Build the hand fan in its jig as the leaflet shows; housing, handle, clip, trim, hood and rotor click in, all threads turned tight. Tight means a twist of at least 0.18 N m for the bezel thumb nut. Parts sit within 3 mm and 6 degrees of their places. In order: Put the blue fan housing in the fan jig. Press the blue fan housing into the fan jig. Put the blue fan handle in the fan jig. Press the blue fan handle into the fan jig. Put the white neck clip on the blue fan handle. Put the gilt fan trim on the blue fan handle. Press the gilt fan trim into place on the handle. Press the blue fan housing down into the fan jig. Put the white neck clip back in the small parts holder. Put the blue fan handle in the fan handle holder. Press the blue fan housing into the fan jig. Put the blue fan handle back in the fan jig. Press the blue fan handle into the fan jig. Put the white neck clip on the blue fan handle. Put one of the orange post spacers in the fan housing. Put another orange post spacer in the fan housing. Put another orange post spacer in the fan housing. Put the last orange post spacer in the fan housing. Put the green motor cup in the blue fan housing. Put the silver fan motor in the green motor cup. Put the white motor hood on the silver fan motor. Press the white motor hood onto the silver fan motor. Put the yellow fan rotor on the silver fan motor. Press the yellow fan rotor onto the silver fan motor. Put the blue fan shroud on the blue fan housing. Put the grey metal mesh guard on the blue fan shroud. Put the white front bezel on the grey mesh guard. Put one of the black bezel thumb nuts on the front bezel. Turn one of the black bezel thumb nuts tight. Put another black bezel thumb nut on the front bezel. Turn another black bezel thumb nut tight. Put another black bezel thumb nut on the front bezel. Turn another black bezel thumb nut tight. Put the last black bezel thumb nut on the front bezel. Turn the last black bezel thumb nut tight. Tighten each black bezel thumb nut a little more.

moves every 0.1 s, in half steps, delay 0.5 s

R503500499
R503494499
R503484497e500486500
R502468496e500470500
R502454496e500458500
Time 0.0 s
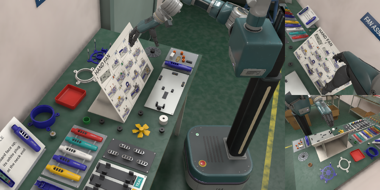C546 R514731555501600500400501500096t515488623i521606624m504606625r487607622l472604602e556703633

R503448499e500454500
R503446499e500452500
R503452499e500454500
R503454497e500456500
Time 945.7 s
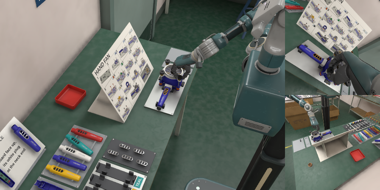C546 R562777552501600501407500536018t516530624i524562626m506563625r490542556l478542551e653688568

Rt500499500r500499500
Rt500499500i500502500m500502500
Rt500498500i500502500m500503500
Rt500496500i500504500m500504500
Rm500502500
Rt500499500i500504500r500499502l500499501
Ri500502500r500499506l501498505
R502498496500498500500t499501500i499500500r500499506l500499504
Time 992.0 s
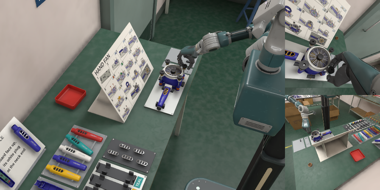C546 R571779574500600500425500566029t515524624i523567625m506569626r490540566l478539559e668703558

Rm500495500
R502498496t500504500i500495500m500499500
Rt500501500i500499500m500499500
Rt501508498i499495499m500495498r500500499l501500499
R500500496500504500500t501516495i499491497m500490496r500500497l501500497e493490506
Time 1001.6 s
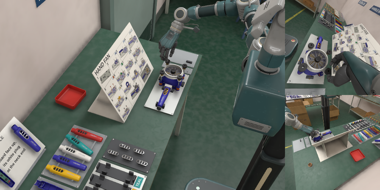C546 R549773583500600500433500426030t515525624i524569625m507569625r490540566l478539559e630690573

hold
hold
R502498496
Rt500502500i500497500m500498500
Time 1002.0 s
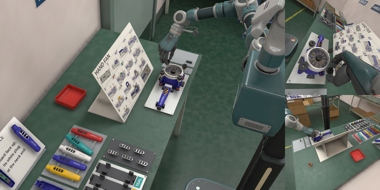C546 R549777583500600500433500426030t515525624i524569625m507569625r490540566l478539559e628691573

Rt500504500i500495500m500496500
R499500497i500495500
Rt500504500i500495500m500496500
Rt500503500i500497500m500496500
Rt500499501i500500499m500496501
Rt501500500i500498499m499500500
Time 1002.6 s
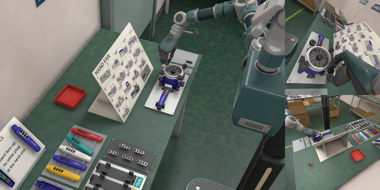C546 R549778583500600500433500426028t515525624i524568625m506568625r490540566l478539559e628692573

Rt501509498i499494499m500497499r500500499l501501499
Rt501515496i499491498m500494497r500500497l501500497
Rt501514496l501500497
Rt501515496i498490497m500493497r500500497l501500497
Rr500500497l501501497
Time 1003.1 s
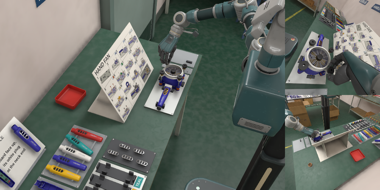C546 R549778583500600500433500426021t515528625i524564625m506563626r490540566l478539559e627692573

Ri498490497
Rt502516495m499493497r500500497l500500498
R502498496500502500500l500500498
R502498496500514500500i498490497r500501497l500500498
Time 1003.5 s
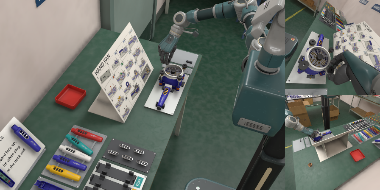C546 R549778583500600500433500426018t515530624i525563625m506563625r490540563l479539557e627692573

R502496496500528500500t502517495i498489497m500493497l500501498
R503496499502544501500
R501498498502554501500t504518494m500492497r500501499l500501499
R501498498502560501500t506520493i497488496m500491496l500501499
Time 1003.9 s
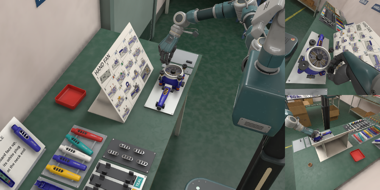C546 R549778583500600500433500426017t515530624i524562625m506562625r490540560l479540554e627692573

R503498499500562500500r499501499
R503498499500562500500t509520493r499501499
R503498499500560500500t510520494m499490496
R501498498500556500500
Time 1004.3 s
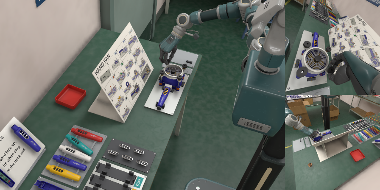C546 R549778583500600500418500443017t512531624i525562626m506563625r490541557l479541552e632692573

R502498496500554500500
R502498496502548501500t512520493r500501499
R501498498502542501500
R503498499500532500500t515520493
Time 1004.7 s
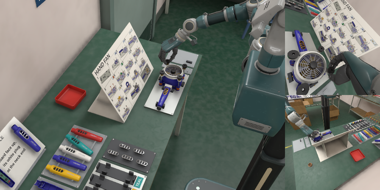C546 R549778583501600500402501482016t510531624i525561626m507563625r490542556l478541551e641691571

hold
hold
Rt516520493i497488496m499489496
hold
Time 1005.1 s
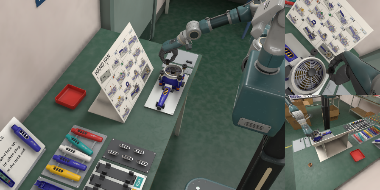C546 R549778582500600500401500517016t509531624i525561625m506563625r490543556l478541551e645691570

Rt509510498i498494498m499494498
Rt499500500i500499500m501500500
Rt499499500i500501500m500501500
Rt500499500i500501500m500502500
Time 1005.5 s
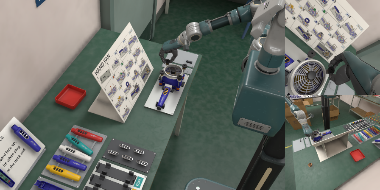C546 R549778582500600500403500526016t509531624i525561625m506563625r490543556l478541551e645691570

Rt501498500i500502500m500502500
Rt501497500i500502500m500502500
Rt503496500i499505499m500504499r500499504l500499503
Rt504497501i499505499m500502500
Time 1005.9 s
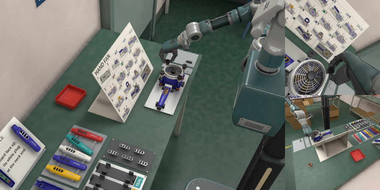C546 R549778583500600500404500526018t509530624i525562626m507564626r490543556l478541551e645691570

R500498496t504498501r500498507l501498506
Rt503499500i499501500l500499504
Rt502500500r500501503l500500502
Ri500499500r500500502l500500502
Rt501500500r500500502
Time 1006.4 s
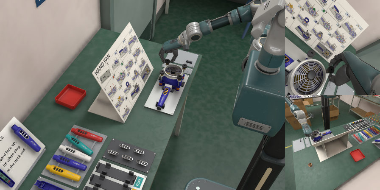C546 R549778583500600500404500527025t510527624i525566626m506568625r490543556l478541551e645691570

Rr500499503
Rr500499501l501500501
R502482496t500499500i500501500m500501500r500499501l501500501
R502454494502496501500
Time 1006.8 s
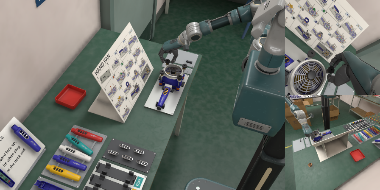C546 R549778583500600500404500527029t514525624i524569625m507569626r490541563l478540557e645691570

R505440489502488501500l500500501
R509448478500474500500
R512468472498464499500
R510486472500460500500
R510498472500460500500
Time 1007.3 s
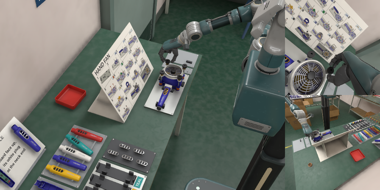C546 R549776583500600500404500527029t515525624i524569625m507569626r490540566l479539559e646691570

R512502471500460500500
R514502471500460500500
R514502471500460500500
R512502471501460498500
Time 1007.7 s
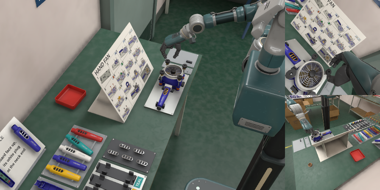C546 R551767579500600500400500508030t515525624i524569625m507570626r490540566l478539560e651691568

R511502470501460498500
R512502471500460500500
R512502472500462500500
R512502472500462500500
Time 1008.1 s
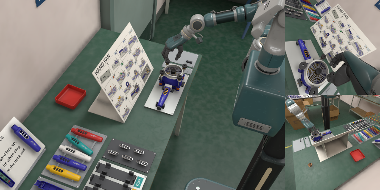C546 R553768573500600500402500479030t515525624i524569625m507570626r490540566l478539560e652691568

R512502472500460500500
R514502471500460500500
R512502471500460500500
R512502471500462500500
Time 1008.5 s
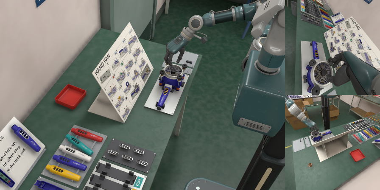C546 R555768568500600501412500453030t515525624i524569625m507570626r490540566l478539560e650691569

R512502472500462500500
R512502472500462500500
R512502472499460497500e475496507
R513504473499462497500e475494507
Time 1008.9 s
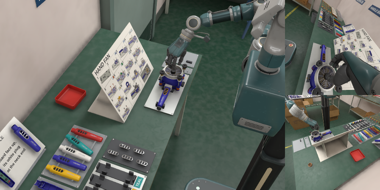C546 R558769562500600501429500430030t515525624i524569625m507570626r490540566l478539560e647691570

R511506474500466500500e478496506
R509508480500474500500e481498505
R505510487500484500500e483500504
R502508494e490500504
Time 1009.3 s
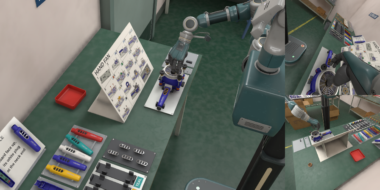C546 R560770557500600501450500413030t515525624i524569625m507570626r490540566l478539560e644691571

R503504497500498500500
hold
R502498496
hold
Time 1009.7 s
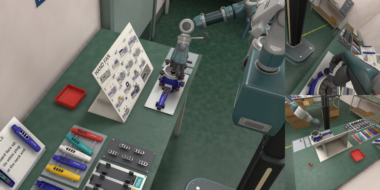C546 R562771553500600500471500404030t515525624i524569625m507570626r490540566l478539560e639690572

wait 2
R501514498
R501528498
R501530498
R501522498
